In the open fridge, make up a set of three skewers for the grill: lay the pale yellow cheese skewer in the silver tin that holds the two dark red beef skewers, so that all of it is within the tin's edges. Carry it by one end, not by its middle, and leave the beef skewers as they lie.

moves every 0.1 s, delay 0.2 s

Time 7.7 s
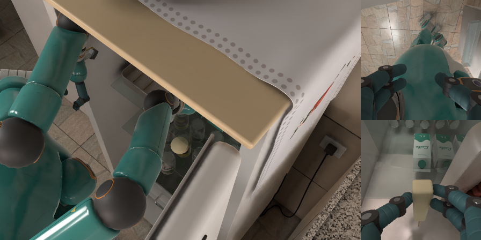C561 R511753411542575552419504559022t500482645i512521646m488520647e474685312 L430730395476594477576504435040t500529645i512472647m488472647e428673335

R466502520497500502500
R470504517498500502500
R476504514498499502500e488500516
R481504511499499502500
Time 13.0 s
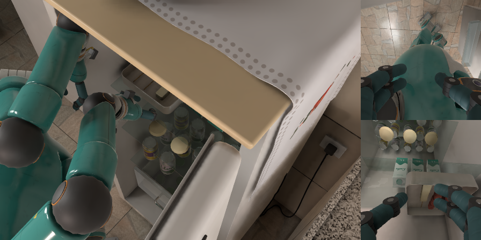C561 R476747398532580550415501553037t500472646i512527647m488526647e463666303 L430730395476594477576504435040t500529645i512472647m488472647e428673335

hold
hold
hold
hold
hold
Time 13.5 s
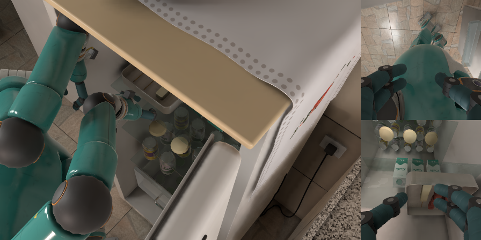C561 R476747398532580550415501553037t500472646i512527647m488526647e463666303 L430730395476594477576504435040t500529645i512472647m488472647e428673335

hold
hold
hold
hold
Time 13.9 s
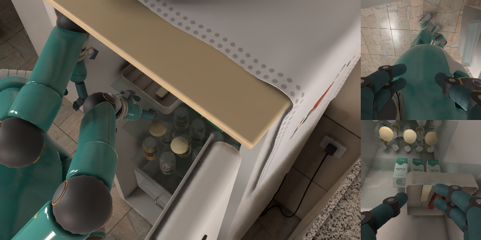C561 R476747398532580550415501553037t500472646i512527647m488526647e463666303 L430730395476594477576504435040t500529645i512472647m488472647e428673335

done
